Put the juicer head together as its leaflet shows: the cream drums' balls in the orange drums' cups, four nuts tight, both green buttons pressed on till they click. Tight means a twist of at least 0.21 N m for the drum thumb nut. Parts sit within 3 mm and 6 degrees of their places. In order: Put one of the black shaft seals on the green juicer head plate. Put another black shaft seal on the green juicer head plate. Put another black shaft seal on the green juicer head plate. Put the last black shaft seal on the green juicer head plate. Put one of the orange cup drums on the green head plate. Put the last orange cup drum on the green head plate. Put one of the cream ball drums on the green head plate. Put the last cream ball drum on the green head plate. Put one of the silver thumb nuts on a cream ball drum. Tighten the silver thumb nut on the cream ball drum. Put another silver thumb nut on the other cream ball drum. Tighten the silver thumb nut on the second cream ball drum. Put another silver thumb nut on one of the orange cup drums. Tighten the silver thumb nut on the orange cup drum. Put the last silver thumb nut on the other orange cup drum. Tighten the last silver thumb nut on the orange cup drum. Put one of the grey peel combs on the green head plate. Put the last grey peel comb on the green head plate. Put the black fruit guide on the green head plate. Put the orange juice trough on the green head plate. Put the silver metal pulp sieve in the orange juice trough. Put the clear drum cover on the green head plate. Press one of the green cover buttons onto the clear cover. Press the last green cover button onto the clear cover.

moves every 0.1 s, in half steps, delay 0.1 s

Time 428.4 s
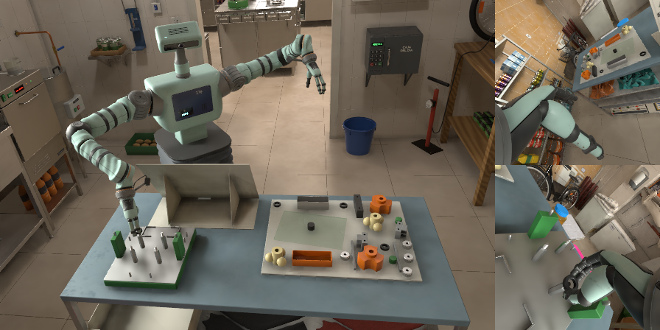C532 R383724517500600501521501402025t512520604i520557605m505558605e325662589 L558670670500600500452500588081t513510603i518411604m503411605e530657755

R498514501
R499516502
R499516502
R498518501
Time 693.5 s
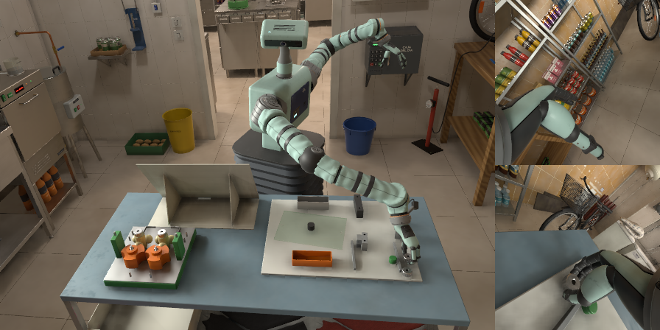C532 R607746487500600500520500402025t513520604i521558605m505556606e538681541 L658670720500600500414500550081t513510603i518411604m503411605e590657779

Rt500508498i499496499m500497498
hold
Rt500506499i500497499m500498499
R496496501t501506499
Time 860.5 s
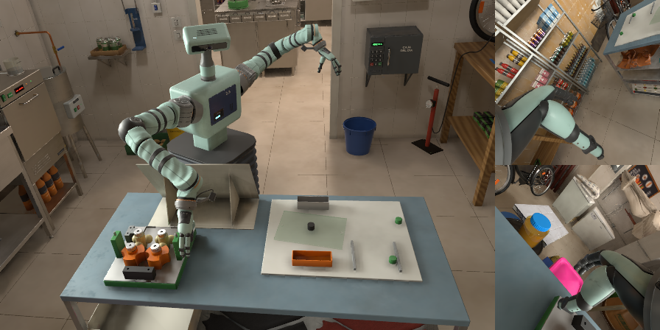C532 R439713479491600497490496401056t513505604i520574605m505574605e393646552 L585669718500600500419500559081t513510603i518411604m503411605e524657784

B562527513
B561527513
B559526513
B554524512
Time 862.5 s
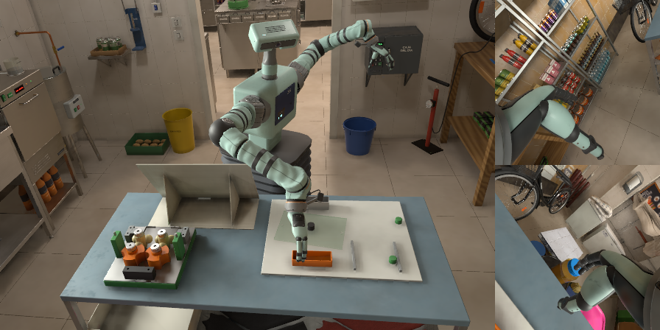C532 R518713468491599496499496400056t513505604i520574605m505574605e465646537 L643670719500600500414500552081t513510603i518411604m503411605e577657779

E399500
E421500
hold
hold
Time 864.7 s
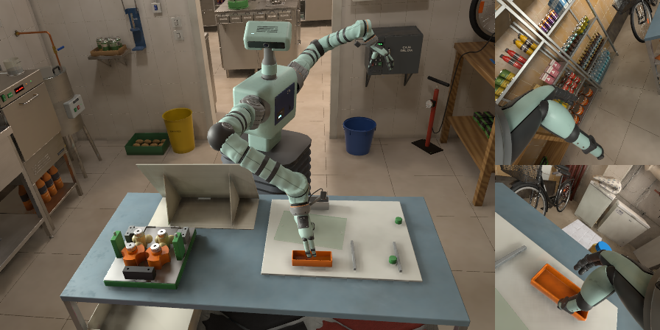C532 R531732492522597509487512402056t513505604i520574605m505574605e464650537 L643670719500600500414500552081t513510603i518411604m503411605e577657779

R498498500
hold
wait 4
R498514500
R496532501
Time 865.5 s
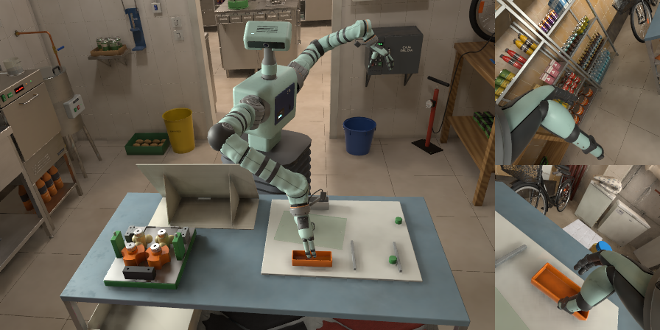C532 R531732492522597509487512402056t513505604i520574605m505574605e464650537 L643670719500600500414500552081t513510603i518411604m503411605e577657779

R496538501
R496536503
R496528501
R498520502
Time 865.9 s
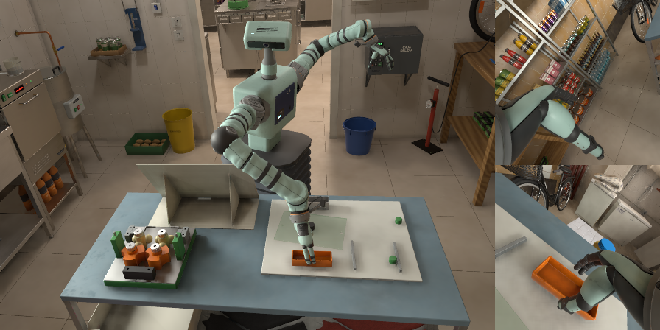C532 R530741492522597509487512402056t513505604i520574605m505574605e467653535 L643670719500600500414500552081t513510603i518411604m503411605e577657779

R498510502
hold
hold
Rt500504500i500497500m500497500
Rt500507500i500495500m500495500
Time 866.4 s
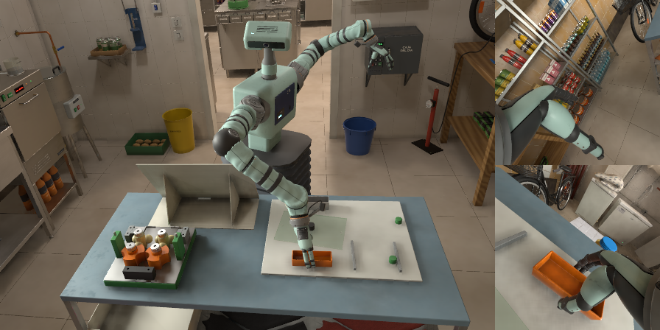C532 R530744492522597509487512402056t513505604i520574605m505574605e468655535 L643670719500600500414500552081t513510603i518411604m503411605e577657779

Rm500495500
Rt500505500i500495500m500495500
Rt500504500i500495500m500495500
Rt500499500i500495500m500499500
Rt500505500i500498500m500498500
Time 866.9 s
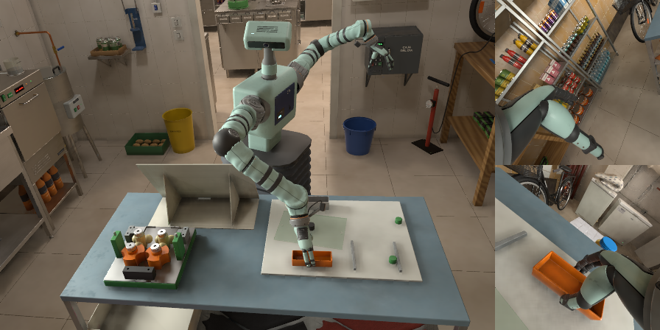C532 R530744492522597509487512402045t513511604i520568605m505569605e468655535 L643670719500600500414500552081t513510603i518411604m503411605e577657779

Rt501516498i500494499m500494498
Rt502527495i499490499m500488497
Rt502528493i499488498m500487496
Rt502528492i499486497m499485496
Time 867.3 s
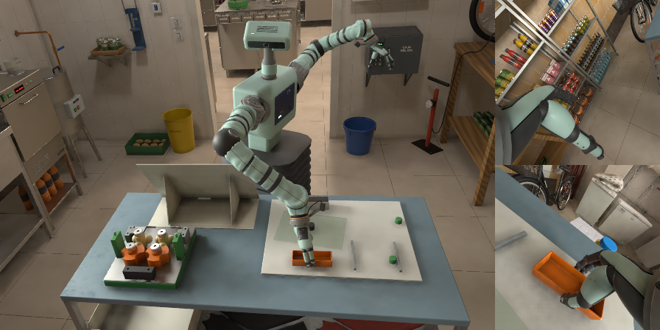C532 R530744492522597509487512402041t513513605i520567605m506567605e468655535 L643670719500600500414500552081t513510603i518411604m503411605e577657779

Ri499485497
R498496500
R498490500t502527493
R498484500
R498480502
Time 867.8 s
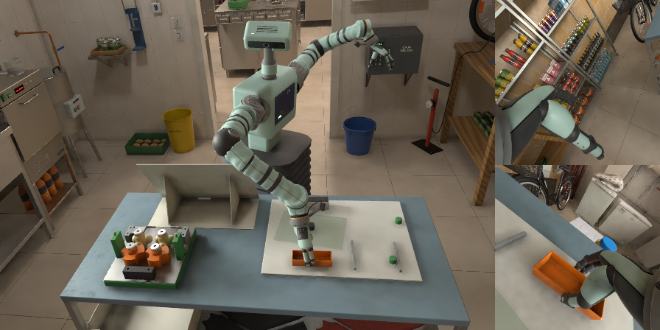C532 R530743492522597509487512402040t513514604i520566605m505567605e467654535 L643670719500600500414500552081t513510603i518411604m503411605e577657779

R498476502500498500500
R500474502
R498476500
R498484500
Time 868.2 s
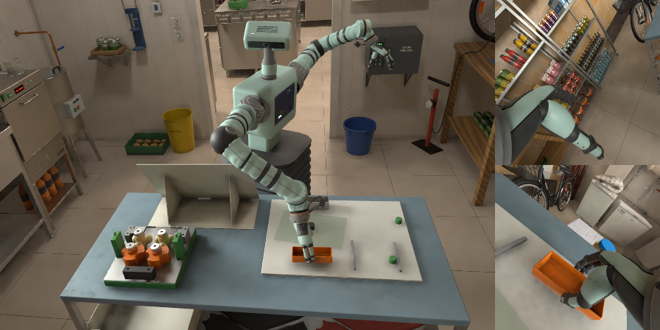C532 R530739492522597509488512402041t513513604i520566605m505567605e466652536 L643670719500600500414500552081t513510603i518411604m503411605e577657779

hold
hold
hold
hold
R495492503498510500500
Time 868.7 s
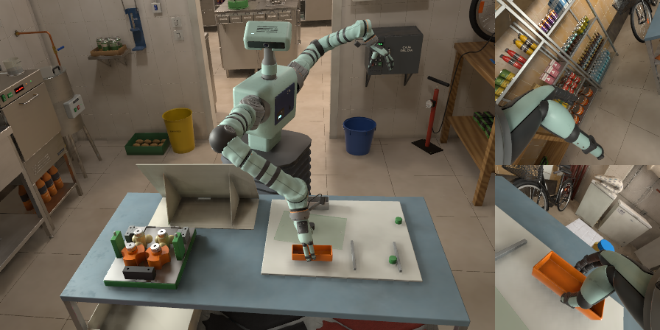C532 R530737492522597509488512402041t513513604i520566605m505567605e465652536 L643670719500600500414500552081t513510603i518411604m503411605e577657779

R491486506498520500500
R489486508500526498500
R487486509500530500500
R487486509500534500500
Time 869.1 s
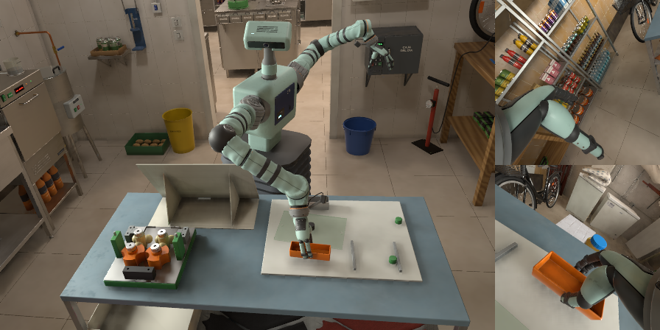C532 R529735493523597506475512404041t513513604i520566605m505567605e465651536 L643670719500600500414500552081t513510603i518411604m503411605e577657779

R487488509500536500500
R486488509500536500500e512494498
R484488511500536500500
R484486511500538500500
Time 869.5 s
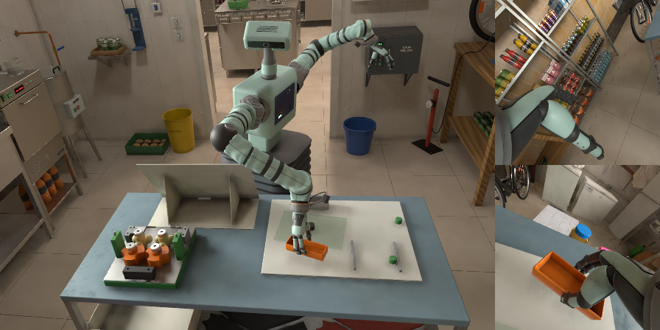C532 R526733494524597498448512416040t513513604i520566605m505567605e466650536 L643669719500600500414500552081t513510603i518411604m503411605e576657779

R484488511500538502500
R486488511500538502500
R486488511500538500500
R484488511500536500500
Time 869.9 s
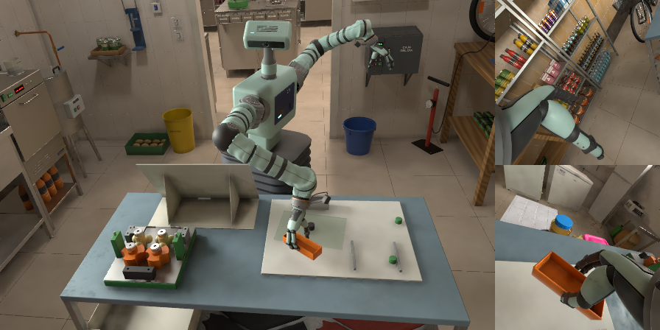C532 R522731496522597492425512434040t513513604i520566605m505567605e468650535 L643670719500600500414500552081t513510603i518411604m503411605e576657779

R484488509500538500500
R486488509500538500500
R486488509500538502500
R486488509500536502500
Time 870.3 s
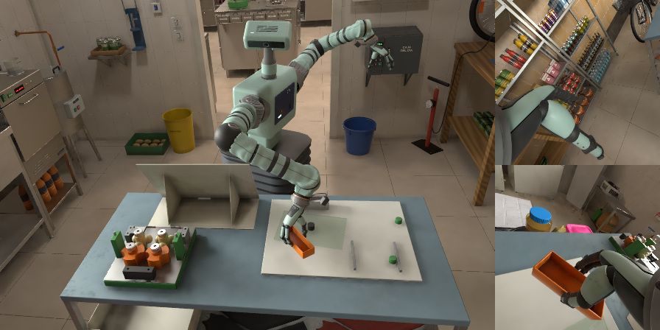C532 R519729498519597486410512459040t513513604i520566605m505567605e470650535 L643670719500600500414500552081t513510603i518411604m503411605e576657779

R486488511500536500500
R486488511500538500500
R484490509500538500500
R484490509500538500500
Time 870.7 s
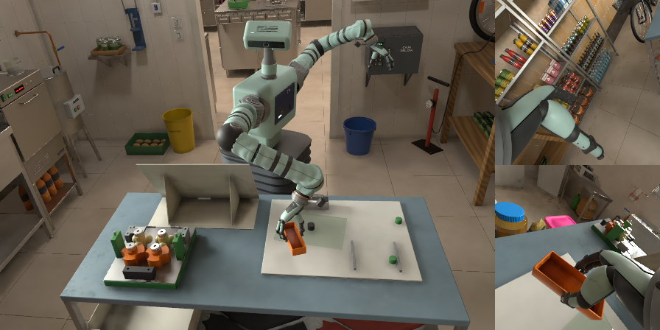C532 R516727500514597481402512486040t513513604i520566605m505567605e471650535 L643670719500600500414500552081t513510603i518411604m503411605e576657779

R484488509500538500500
R486488511500538500500
R486488511500538502500
R486490509500536502500
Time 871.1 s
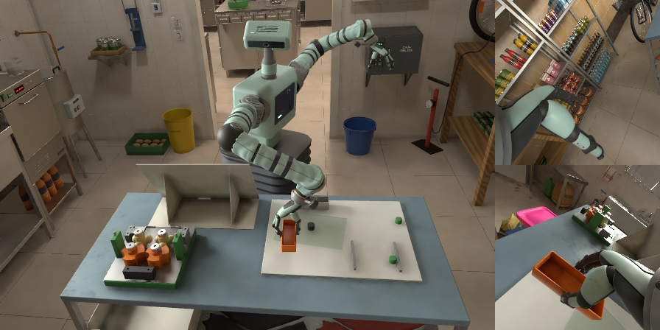C532 R513725502508597477402512515040t513513604i520566605m505567605e472650535 L643670719500600500414500552081t513510603i518411604m503411605e576657779

R484490509500536500500
R484488509500538500500
R484488509500538500500
R486488509500538500500
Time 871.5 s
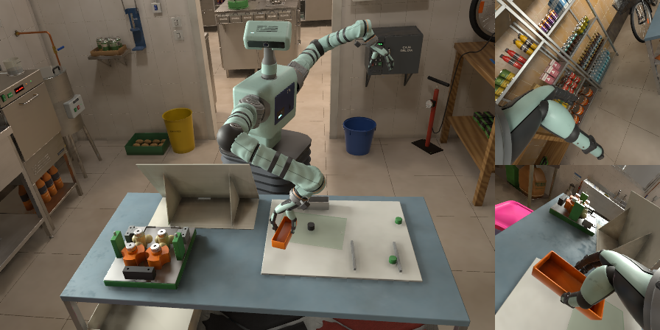C532 R509723504501597476410511542040t513513604i520566605m505567605e472650535 L643670719500600500414500552081t513510603i518411604m503411605e576657779

R486488509500538500500
R486490509500538500500
R486490509500536500500
R486488509500536500500
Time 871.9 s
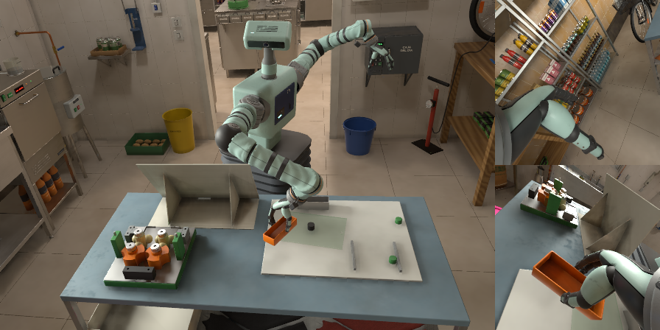C532 R506721506494597477426511566040t513513604i520566605m505567605e470650535 L643670719500600500414500552081t513510603i518411604m503411605e576657779

R484488509500538500500
R484488509500538500500
R486488509500538500500
R486488509500536500500
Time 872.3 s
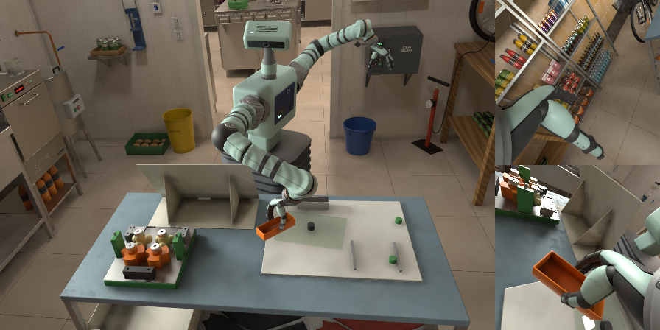C532 R503719507488597479445512583040t513513604i520566605m505567605e467650536 L643670719500600500414500552081t513510603i518411604m503411605e576657779

R486490509502536500500
R485490507502532500500
R487490507500528500500
R489492506500524500500
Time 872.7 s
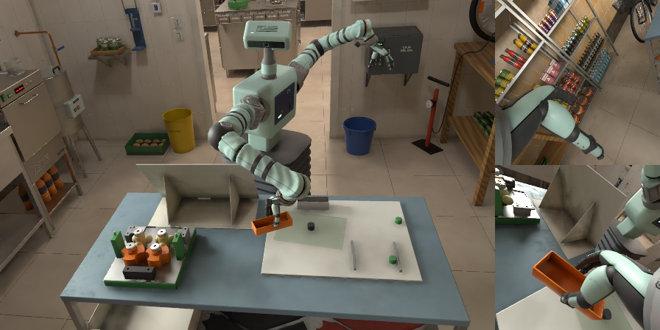C532 R500717509483597484472511595040t513513604i520566605m505567605e464649537 L643670719500600500414500552081t513510603i518411604m503411605e576657779

R491492506500520498500
R493494506500516498500
R495494503500512500500
R496496503
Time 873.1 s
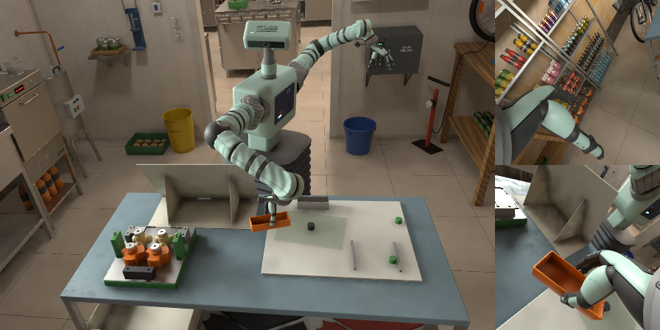C532 R498716510481597486486511598040t513513604i520566605m505567605e462649538 L643670719500600500414500552081t513510603i518411604m503411605e576657779

R498496502500502500500
R498496502
hold
B499500499
B491498495
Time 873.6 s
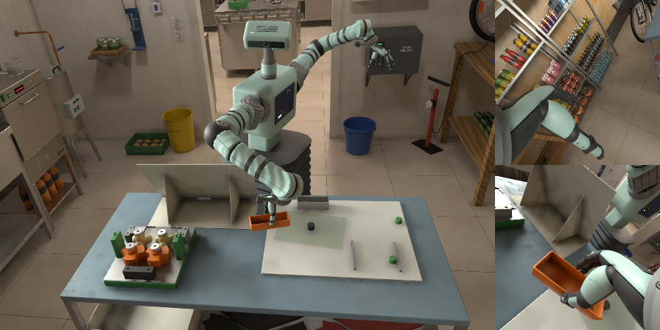C532 R498716510481597486488511599040t513513604i520566605m505567605e461648538 L643670719500600500414500552081t513510603i518411604m503411605e576657779

B477495487
B463493479
B454491473
B450490470
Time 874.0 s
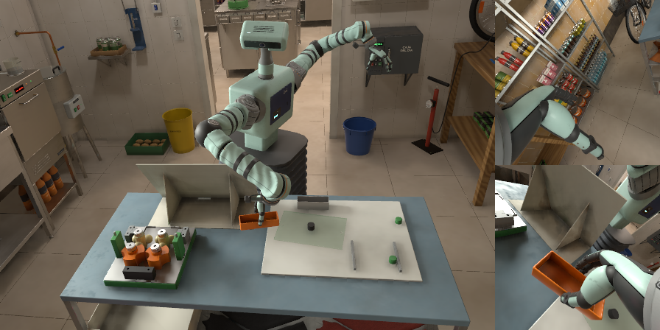C532 R490716512479597487490511599040t513513604i520566605m505567605e447648543 L640671717499600500416499554081t513510603i518411604m503411605e571658780

B452491472
B460493477
B474495485
B488497493
